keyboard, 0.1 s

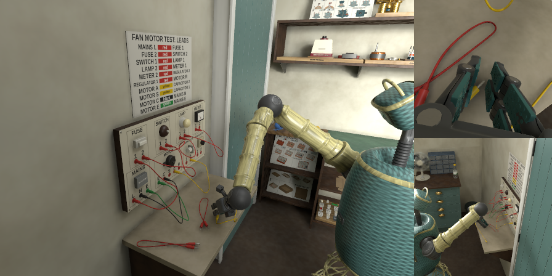R 63 684 932, -30 70 65, 92 3 39, 20. Base. Camera 1500, 1 34 94, 100 -2 0

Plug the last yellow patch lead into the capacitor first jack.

> d2 f1 s3 i6 j3
